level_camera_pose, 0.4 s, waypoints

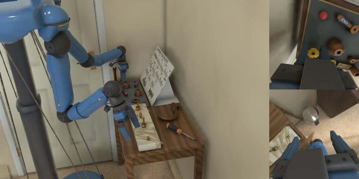R -53 790 1086, 35 93 -14, -38 0 -93, 94. L -140 958 2005, 0 100 0, 25 0 -97, 35. Base. Camera 1009, -3 47 88, 100 6 0
R487697522535593486462500407094 L465739751500600500525500403035 B500500500

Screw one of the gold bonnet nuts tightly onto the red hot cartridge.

R487698521535593486462500407094 L469731728503600499571498430028 B499500500
